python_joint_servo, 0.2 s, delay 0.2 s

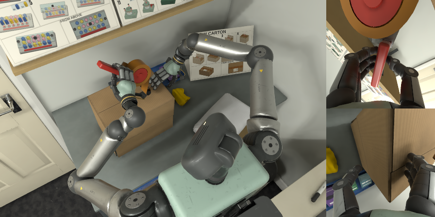R joints 114 37 -120 81 -48 45 54, 625 -141 240, -3 56 -83, -6 83 56, 105, tips 0 -56 146, 23 68 146, 0 67 145, -23 67 146. L joints 51 29 -37 137 -15 -85 20, 595 85 488, 99 -13 -2, 7 64 -76, 17, tips 0 20 144, 23 -12 145, 0 -15 146, -23 -17 147. Torso joints 740. Camera -99 259 1258, 49 -27 -83, -48 -88 1
right.servo_j([1.991, 0.642, -2.098, 1.414, -0.845, 0.788, 0.949])
right.gripper.move(0.105)
right.move_thumb(0.000, -0.056, 0.146)
right.move_index(0.023, 0.068, 0.146)
right.move_middle(0.000, 0.067, 0.145)
right.move_ring(-0.023, 0.067, 0.146)
left.servo_j([0.897, 0.501, -0.649, 2.383, -0.267, -1.485, 0.354])
left.gripper.move(0.017)
left.move_thumb(0.000, 0.020, 0.144)
left.move_index(0.023, -0.012, 0.145)
left.move_middle(0.000, -0.015, 0.146)
left.move_ring(-0.023, -0.017, 0.147)
torso.move(0.740)

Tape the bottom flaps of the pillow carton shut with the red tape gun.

right.servo_j([1.989, 0.626, -2.108, 1.411, -0.854, 0.775, 0.953])
right.gripper.move(0.090)
right.move_index(0.023, 0.062, 0.147)
right.move_middle(0.000, 0.061, 0.147)
right.move_ring(-0.023, 0.060, 0.147)
left.servo_j([0.924, 0.531, -0.674, 2.381, -0.283, -1.473, 0.421])
left.gripper.move(0.002)
left.move_thumb(0.000, -0.004, 0.133)
left.move_index(0.023, -0.005, 0.143)
left.move_middle(0.000, -0.002, 0.141)
left.move_ring(-0.023, -0.001, 0.141)
